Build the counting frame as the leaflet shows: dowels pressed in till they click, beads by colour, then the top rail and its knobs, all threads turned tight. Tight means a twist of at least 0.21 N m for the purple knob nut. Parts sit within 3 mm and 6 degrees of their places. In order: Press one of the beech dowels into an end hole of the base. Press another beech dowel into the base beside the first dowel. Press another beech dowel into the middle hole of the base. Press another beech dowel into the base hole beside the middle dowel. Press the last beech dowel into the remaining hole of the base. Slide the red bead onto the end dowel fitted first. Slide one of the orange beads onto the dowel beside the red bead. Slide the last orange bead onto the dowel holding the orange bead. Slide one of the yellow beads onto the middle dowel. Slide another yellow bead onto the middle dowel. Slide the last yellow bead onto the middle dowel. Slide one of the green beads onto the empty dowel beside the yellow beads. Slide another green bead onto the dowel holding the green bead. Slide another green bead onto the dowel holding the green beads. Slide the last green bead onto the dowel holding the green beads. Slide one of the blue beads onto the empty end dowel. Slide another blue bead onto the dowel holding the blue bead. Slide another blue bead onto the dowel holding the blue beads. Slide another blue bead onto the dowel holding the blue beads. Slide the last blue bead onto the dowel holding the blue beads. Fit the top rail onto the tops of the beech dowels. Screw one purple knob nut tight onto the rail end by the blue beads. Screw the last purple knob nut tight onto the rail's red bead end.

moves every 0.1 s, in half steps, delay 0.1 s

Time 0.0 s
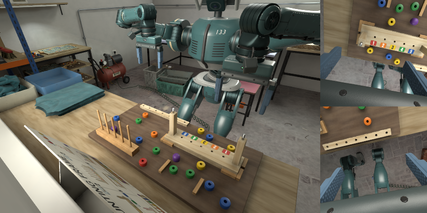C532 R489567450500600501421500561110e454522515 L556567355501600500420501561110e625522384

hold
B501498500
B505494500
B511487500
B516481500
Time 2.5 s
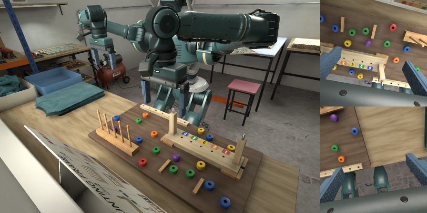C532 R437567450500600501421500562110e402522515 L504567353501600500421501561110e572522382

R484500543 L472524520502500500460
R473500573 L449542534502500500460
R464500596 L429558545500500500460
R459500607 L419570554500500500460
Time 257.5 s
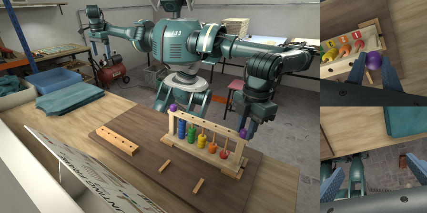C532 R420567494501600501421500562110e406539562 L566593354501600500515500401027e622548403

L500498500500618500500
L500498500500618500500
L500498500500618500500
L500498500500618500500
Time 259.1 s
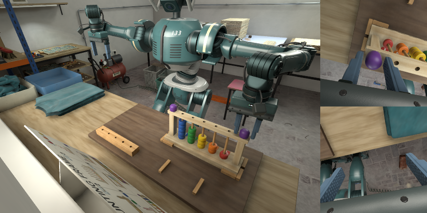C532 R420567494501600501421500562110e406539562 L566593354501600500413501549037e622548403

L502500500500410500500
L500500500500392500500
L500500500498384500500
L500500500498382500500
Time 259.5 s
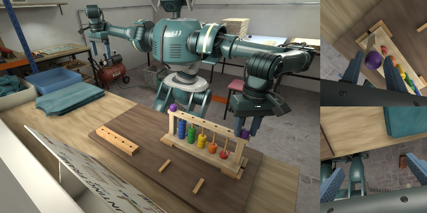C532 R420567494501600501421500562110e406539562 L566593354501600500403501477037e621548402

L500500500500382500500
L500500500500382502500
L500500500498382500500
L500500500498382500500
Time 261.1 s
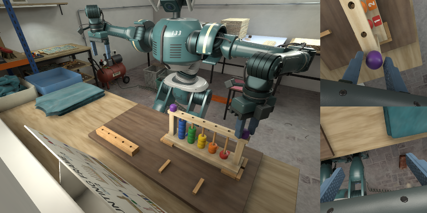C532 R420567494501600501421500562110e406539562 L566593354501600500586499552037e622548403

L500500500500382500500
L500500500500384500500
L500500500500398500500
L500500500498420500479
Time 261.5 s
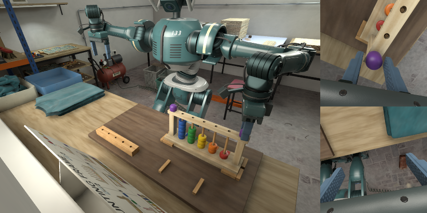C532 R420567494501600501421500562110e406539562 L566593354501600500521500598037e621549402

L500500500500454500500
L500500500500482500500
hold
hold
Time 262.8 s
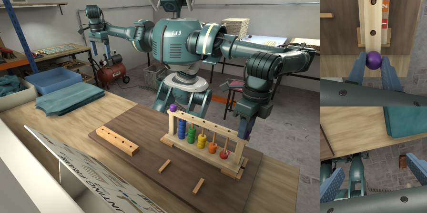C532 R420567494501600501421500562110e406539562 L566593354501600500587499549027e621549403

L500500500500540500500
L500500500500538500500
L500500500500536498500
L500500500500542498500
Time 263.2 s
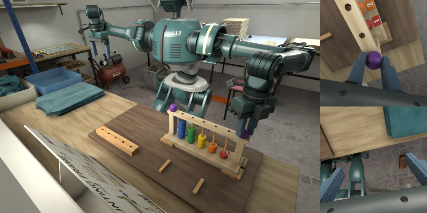C532 R420567494501600501421500562110e406539562 L566593354501600500598499521027e622548403

L500500500500568498500
L500500500500594498500
L500500500500608498500
L500500500500612498500
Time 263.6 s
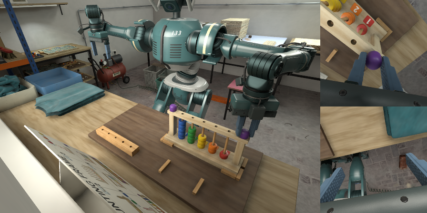C532 R420567494501600501421500562110e406539562 L566593354501600500597499476027e622548403

L500500500500612498500
L500500500500612498500
L500500500500612498500
L500498500500608498500
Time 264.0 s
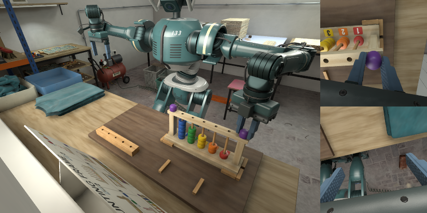C532 R420567494501600501421500562110e406539562 L566593354500600500549500413027e622548403

L500498500500596498500
L500498500500580498500
L500498500500558500500
L500498500500540500500
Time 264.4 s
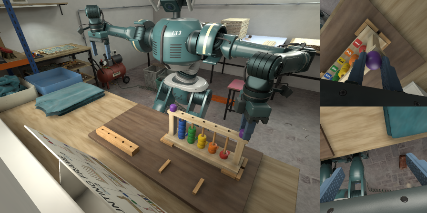C532 R420567494501600501421500562110e406539562 L566593354501600500481501402027e621549402

L500498500500532500500
L500498500500530500500
L500498500500530500500
L500498500500530500500
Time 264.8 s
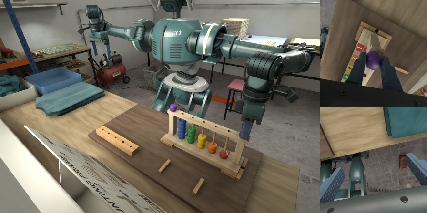C532 R420567494501600501421500562110e406539562 L566593354501600500453501412027e622549403

L500498500500530500500
L500498500500530500500
L500498500500532500500
L500498500500532500500
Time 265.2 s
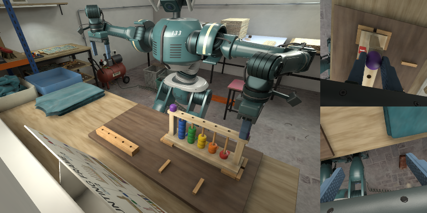C532 R420567494501600501421500562110e406539562 L566593354501600500435501424027e622549403

L500498500500530500500
L500498500500530500500
L500498500500530500500
L500498500500530500500
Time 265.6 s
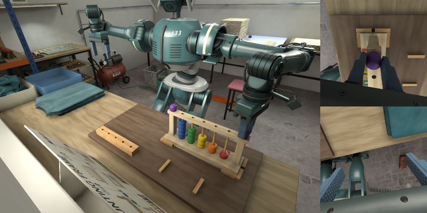C532 R420567494501600501421500562110e406539562 L566593354501600500419501441027e622548403

L500498500500530500500
L500498500500532500500
L500498500500532498500
L500498500500530498500
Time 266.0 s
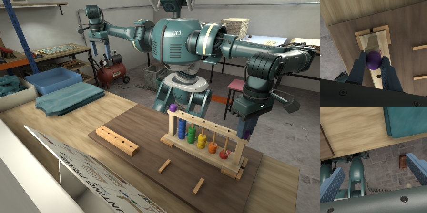C532 R420567494501600501421500562110e406539562 L566593354501600500408501461027e622548403

L500498500500530500500
L500498500500530500500
L500498500500530500500
L500498500500530500500
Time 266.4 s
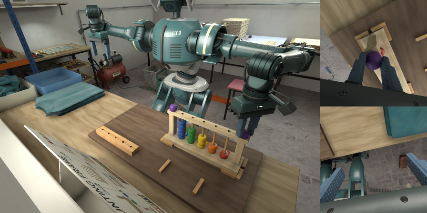C532 R420567494501600501421500562110e406539562 L566593354501600500401501483027e622548403

L500498500500532498500
L500498500500532498500
L500498500500530500500
L500500500500530500500
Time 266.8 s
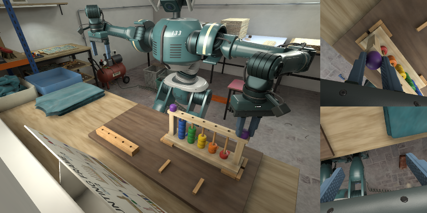C532 R420567494501600501421500562110e406539562 L566593354501600500400501503027e622549403

L500498500500530498500
L500498500500530498500
L500498500500530498500
L500500500500530498500
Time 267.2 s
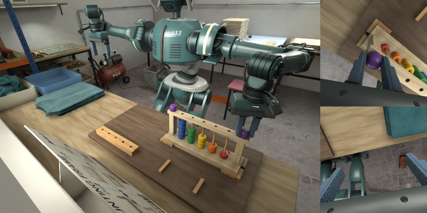C532 R420567494501600501421500562110e406539562 L566593354501600500404501528027e621549402

L500500500500524498500
L500500500500492500500
hold
hold
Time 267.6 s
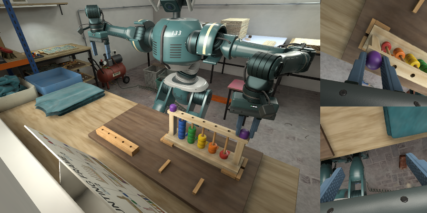C532 R420567494501600501421500562110e406539562 L566593354501600500406501533027e621549402

hold
hold
L500498500500512500500
L500498500500524500500
L500498500500520500500
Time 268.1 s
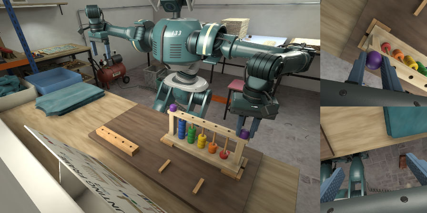C532 R420567494501600501421500562110e406539562 L566593354501600500407500537027e622549403

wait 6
L500496500
hold
hold
L500496500500502500518
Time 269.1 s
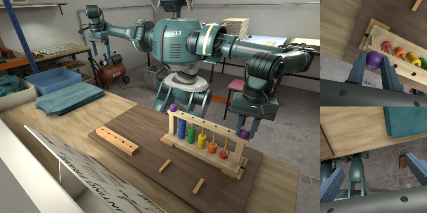C532 R420567494501600501421500562110e406539562 L566593354501600500409500542027e621549402

hold
hold
hold
hold
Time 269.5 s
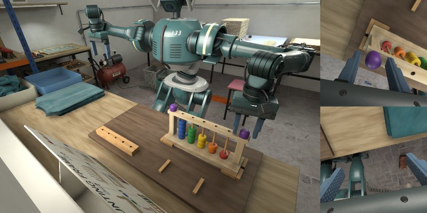C532 R420567494501600501421500562110e406539562 L566593354501600500410500543045e621549402

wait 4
L500502500
hold
L500502500
hold
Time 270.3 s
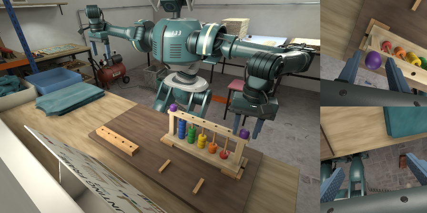C532 R420567494501600501421500562110e406539562 L566593354501600500410500543045e621549402

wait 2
L500482500
L500460502500500500526
L503436512
L506422525
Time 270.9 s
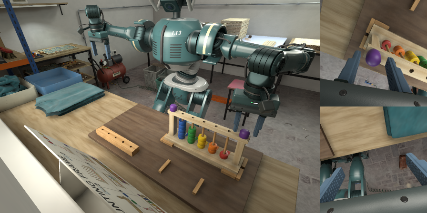C532 R420567494501600501421500562110e406539562 L566588354501600500410500543054e621549402

L513424552
L520436578
L524450593
L522464595
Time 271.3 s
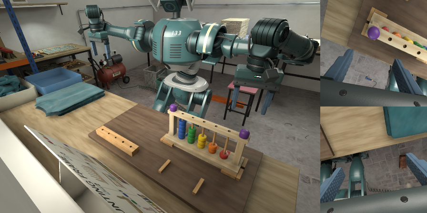C532 R420567494501600501421500562110e406539562 L569572366501600500410501543071e628536412

L517478576
L513486550
L506494525
hold
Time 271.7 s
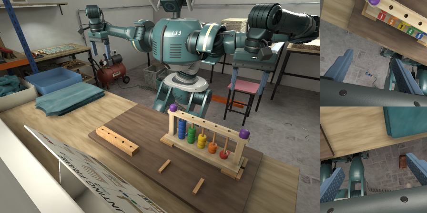C532 R420567494501600501421500562110e406539562 L572568380500600500410500543071e633527423

hold
hold
hold
hold
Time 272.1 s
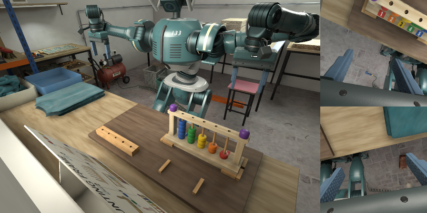C532 R420567494501600501421500562110e406539562 L572568381500600500410500543071e633527423

hold
hold
hold
hold
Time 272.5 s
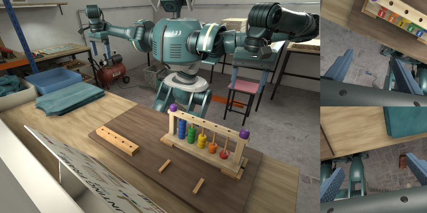C532 R420567494501600501421500562110e406539562 L572568381500600500410500543071e633527423

done
